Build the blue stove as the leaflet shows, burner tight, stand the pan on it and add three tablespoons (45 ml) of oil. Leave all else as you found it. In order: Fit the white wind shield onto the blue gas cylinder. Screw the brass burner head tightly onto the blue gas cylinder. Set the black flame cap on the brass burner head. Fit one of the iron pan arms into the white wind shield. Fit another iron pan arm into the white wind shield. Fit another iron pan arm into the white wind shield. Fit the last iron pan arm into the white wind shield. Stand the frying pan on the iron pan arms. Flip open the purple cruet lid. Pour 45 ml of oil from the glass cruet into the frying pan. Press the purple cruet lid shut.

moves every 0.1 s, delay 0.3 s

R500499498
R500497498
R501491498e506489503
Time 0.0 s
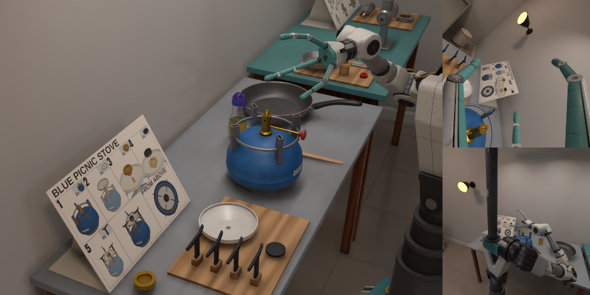C532 R544671621415507448450457576175t500404700i583548700m417548700e661723698

R501483498e508478504
R501475497e510468504
R501470497501500500500e508464503
R500468497e507463502
R500468498e507464501
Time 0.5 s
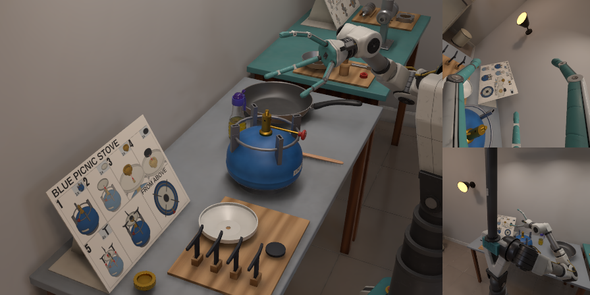C532 R544669621415507448451458576175t500404700i583548700m417548700e662719699

R500469498e508466501
R500472499e508468500
R499473499e508470500
R499474498e508471499
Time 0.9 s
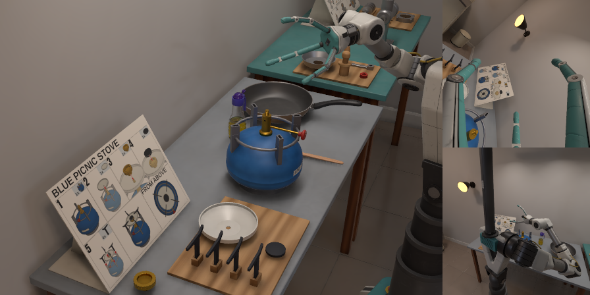C532 R545658620415507448451457575175t500404700i583548700m417548700e663707699

R500473498e508471499
R500472498e507470500
R500474498e507471500
R499473498e506471501
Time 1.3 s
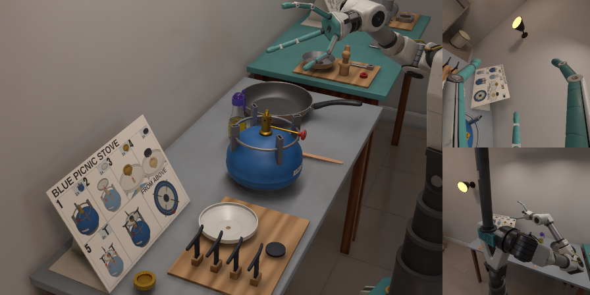C532 R545649621415507448451457576175t500404700i583548700m417548700e665696699

R499476498e507472500
R499480498e510475499
R500488498e509483500
Re507492500
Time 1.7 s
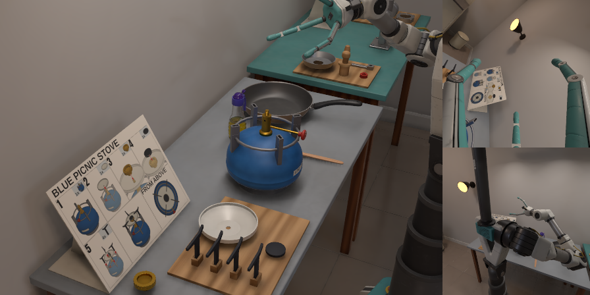C532 R545640621415507448451457575175t500404700i583548700m417548700e666685699

hold
hold
R500498498
hold
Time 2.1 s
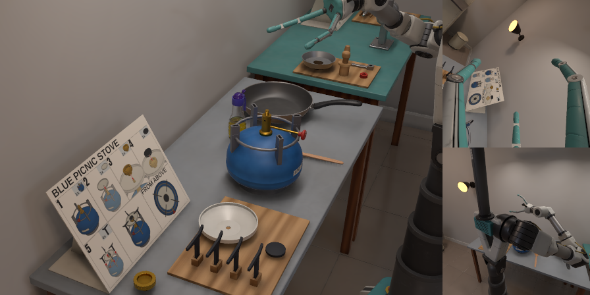C532 R544635621415507448451457576175t500404700i583548700m417548700e668678699

hold
B500503503
B500510509
B499521519
B499533528
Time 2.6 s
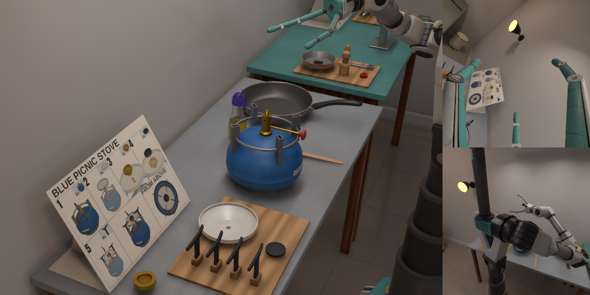C532 R544635621415507448451457576175t500404700i583548700m417548700e668678699

B498544537
B498552545
B497558552
B496563557
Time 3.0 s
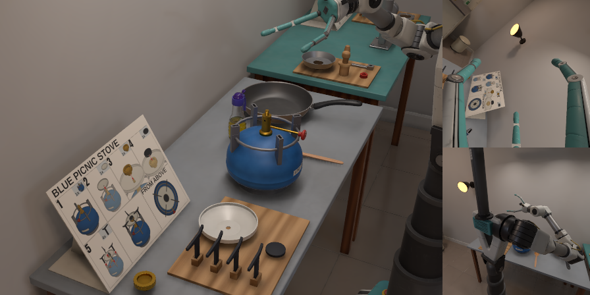C532 R539635611417507444447457573175t500404700i583548700m417548700e655678693

B495567561
B495569563
B495570564
B495569562
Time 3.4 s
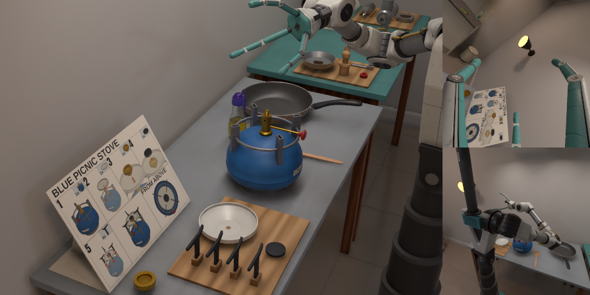C532 R519635573426507433437457564175t500404700i583548700m417548700e623678673

B496566560
B496561556
B497555550
R502498502499500500500 B497548543
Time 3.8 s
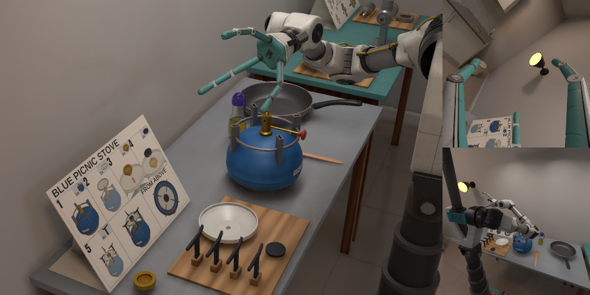C532 R505635525440507420426457552175t500404700i583548700m417548700e590678643

B498539535
B499529526
B500518517
hold
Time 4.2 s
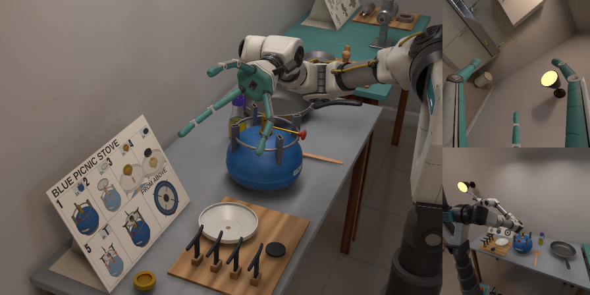C532 R500635485452507412419457540175t500404700i583548700m417548700e568678615

hold
hold
R502499502
hold
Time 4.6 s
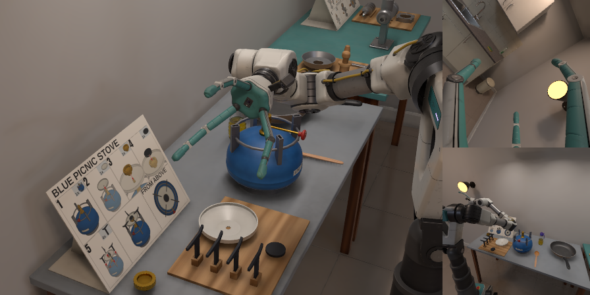C532 R499635469457507410417457536175t500404700i583548700m417548700e561679604

hold
hold
hold
hold
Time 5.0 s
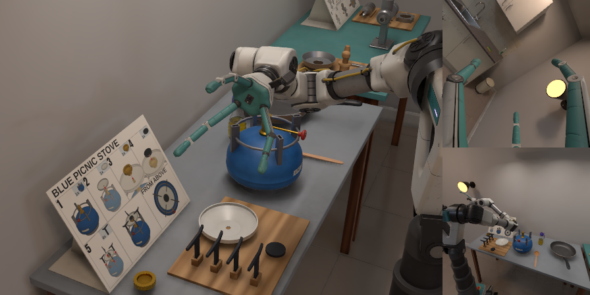C532 R500635472457506410417458536175t500404700i583548700m417548700e561679604

hold
hold
R502502506502500499500
R503506516504501498500
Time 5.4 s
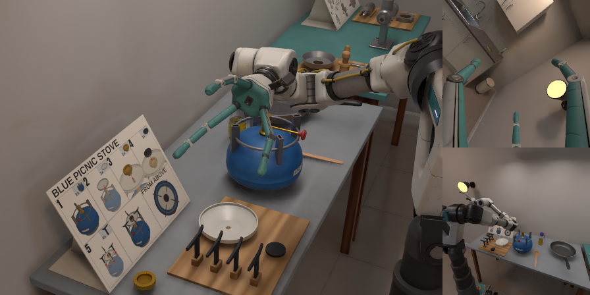C532 R500635471457507410417457536175t500404700i583548700m417548700e560679603

R504517533508502496500
R506528547512504494500
R506537555516504492500
R506540557518505491500
